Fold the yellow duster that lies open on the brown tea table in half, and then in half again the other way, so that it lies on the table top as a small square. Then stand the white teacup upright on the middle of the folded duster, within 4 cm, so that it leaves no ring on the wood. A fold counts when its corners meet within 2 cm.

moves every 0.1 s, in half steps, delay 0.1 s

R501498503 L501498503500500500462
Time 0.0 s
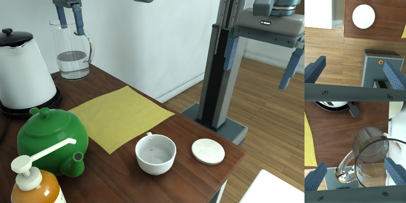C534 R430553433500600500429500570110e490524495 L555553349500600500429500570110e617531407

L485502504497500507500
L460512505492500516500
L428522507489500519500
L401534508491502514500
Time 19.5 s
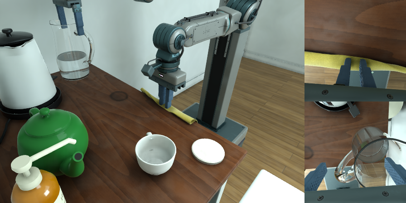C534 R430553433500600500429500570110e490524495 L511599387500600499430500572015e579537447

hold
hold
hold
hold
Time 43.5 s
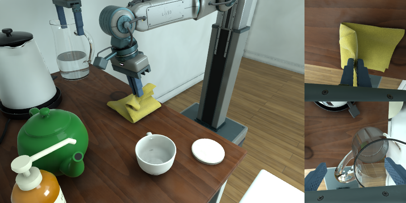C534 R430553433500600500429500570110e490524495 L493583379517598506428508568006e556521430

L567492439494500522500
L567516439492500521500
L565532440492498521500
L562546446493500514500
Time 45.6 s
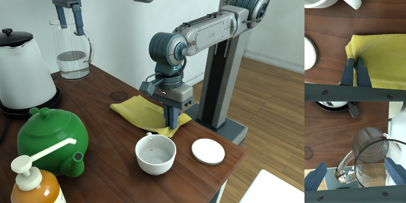C534 R430553433500600500429500570110e490524495 L515596358511599489428516567006e575531426

L504472502476500475500
L503476499481500480500
L502482501485500484500
L499498502495500493500
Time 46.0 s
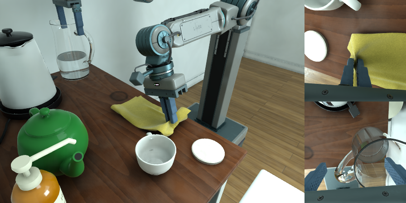C534 R430553433500600500429500570110e490524495 L515592358526594476431535564006e569530431

L496516509503500504500
L493528510513500515500
L494530508518500522500
L497524507525500527500
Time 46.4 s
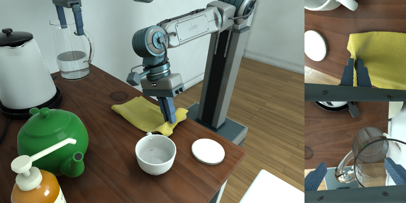C534 R430553433500600500429500570110e490524495 L514594359525594477431534564006e569529430

L497520505526500528500
L498514504526500528500
L499510502524500525500
L501508503519500520500
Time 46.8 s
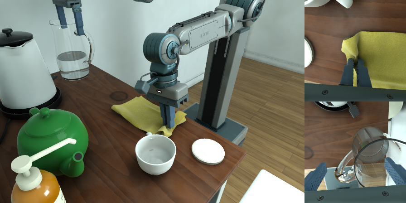C534 R430553433500600500429500570110e490524495 L513598360509599492427512567006e575531425

L501508503515500516500
L500508504
L500508504505500504500
hold
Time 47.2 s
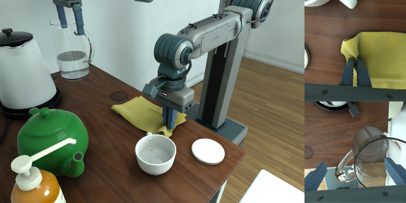C534 R430552433500600500429500570110e490524495 L513598360500600499427501568006e577531423

hold
L492508512502500501528
L486508520
L482508523
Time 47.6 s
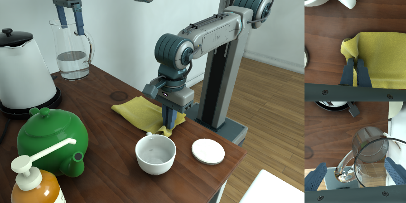C534 R430552433500600500429500570110e490524495 L512598361499600500427500568006e577531424

L486508520
hold
hold
L502504505500500500497
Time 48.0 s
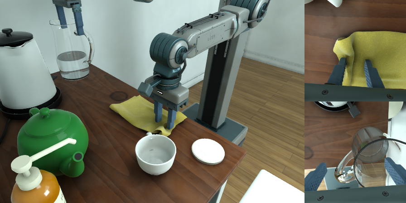C534 R430553433500600500429500570110e490524495 L510598363500600500427500568034e575531425

hold
L502504505500500500490
L502504505501500498490
L500504504501500498509
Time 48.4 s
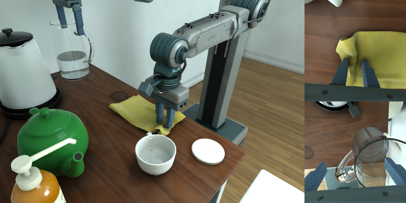C534 R430553433500600500429500570110e490524495 L510598363500600499427500568024e575531425

hold
L500504504502500501500
hold
hold
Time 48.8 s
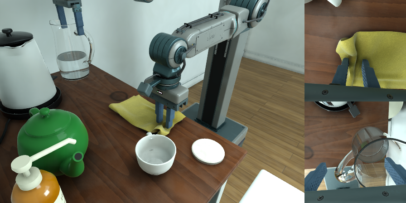C534 R430553433500600500429500570110e490524495 L510598363500600500427500568030e575531425

hold
hold
L496502509500500500532
L488502516
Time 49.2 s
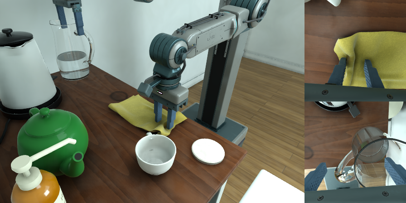C534 R430553433500600500429500570110e490524495 L509599363500600500427500568055e575531425

L484502519
L487502518
L492502512
hold
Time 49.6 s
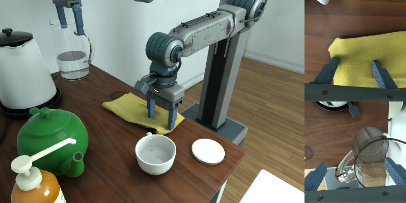C534 R430553433500600500429500570110e490524495 L507599366500600500427500568065e574531426

L504502500
L512502493
L520502485
L527502477
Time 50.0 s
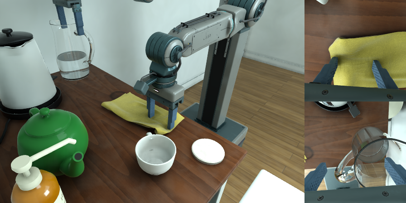C534 R430553433500600500429500570110e490524495 L508599365499600500427500568065e574531426

L531502473
L532502471
L529502476
L522498482
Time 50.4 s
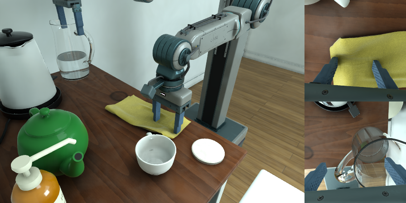C534 R430553433500600500429500570110e490524495 L513599360499600500427499568065e577531423

L512472494
L497446505501500498500
L469436532507500495500
L442450556513500491500
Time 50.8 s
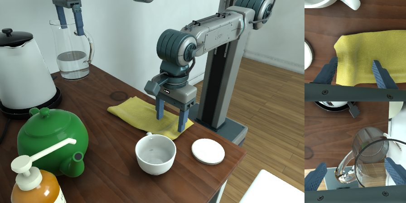C534 R430553433500600500429500570110e490524495 L512592361500600501427499568065e577531423

L419470576519500489500
L409486583520500487500
L407494586520502487500
L410496585516502490500
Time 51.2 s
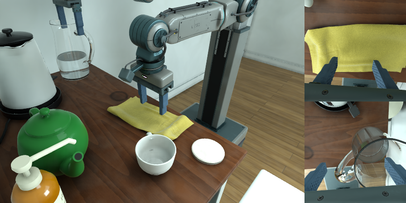C534 R430553433500600500429500570110e490524495 L497589374508599513427497568065e563524425

L420496579503500493500
L432496567492500498500
L459496544
L481496522
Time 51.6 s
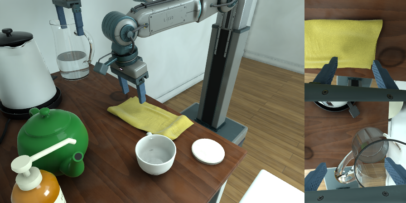C534 R430553433500600500429500570110e490525495 L485589386511599512427500568065e553519431

hold
hold
hold
hold
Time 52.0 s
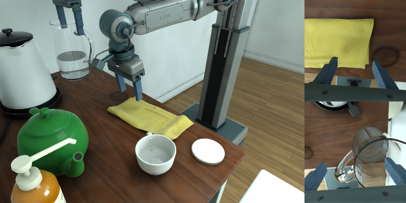C534 R430553433500600500429500570110e490524495 L484589387511599512427500568065e552519431

L502496501
L500502500503498499470
L496510494508492497500
L494524488506488501500
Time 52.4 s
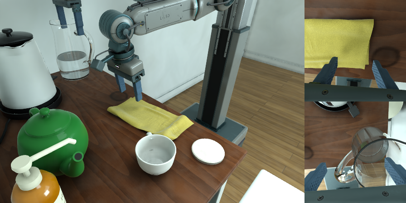C534 R430553433500600500429500570110e490524495 L484589387511599513426499568065e552519431

L494538486496486505500
L494544488488488507500
L496542494486494506500
L500530500
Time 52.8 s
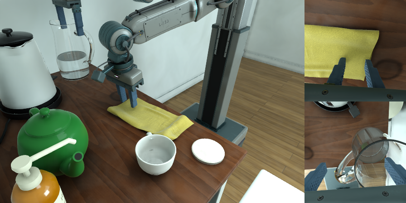C534 R430553433500600500429500570110e490524495 L482597384507599510421500562035e551516427

L501516503
hold
L504506502500500500500
hold
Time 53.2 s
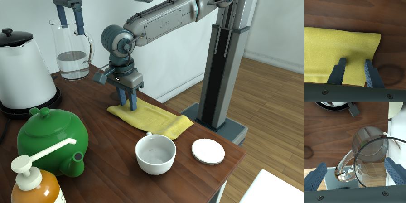C534 R430552433500600500429500570110e490524495 L482598384506599508421500562035e551516427

hold
hold
L504506502500500500495
hold
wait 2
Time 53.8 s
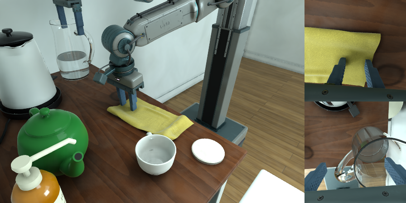C534 R430552433500600500429500570110e490524495 L482598384506599508421499562035e551516427

L504506502499500497495
hold
L505506503501500498495
hold
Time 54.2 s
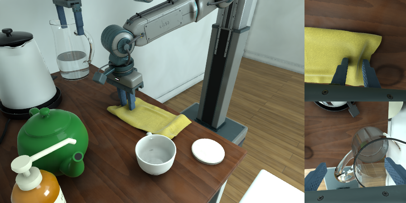C534 R430553433500600500429500570110e490524495 L482598384506600508421500562026e551516427

L506506501500500500495
hold
L508506502501500498495
hold
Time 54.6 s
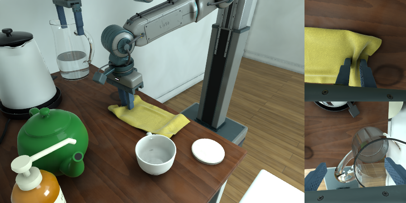C534 R430553433500600500429500570110e490524495 L481598384505600508421499562017e551516427

L506506501501500498497
hold
L506506501499500497497
hold
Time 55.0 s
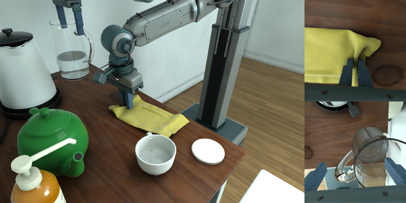C534 R430553433500600500429500570110e490524495 L481598384506599508421499562009e551516427

hold
hold
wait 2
L509490500500500500500
L515472496502500501500
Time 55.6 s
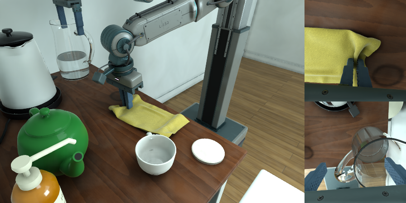C534 R430553433500600500429500570110e490524495 L481598384506599508421500562006e551516427

L525452485502500505497
L539438474502498510500
L556442463503498512500
L567452453504498515500
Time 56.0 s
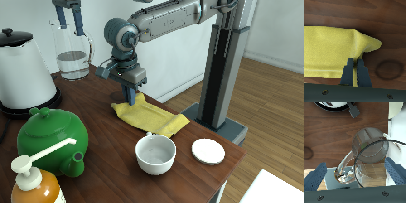C534 R429553433500600500429500570110e490524495 L486591381502600509421496561006e558523430

L574468447507500519500
L577482442507500519500
L580496441506500521500
L576506444507500519500
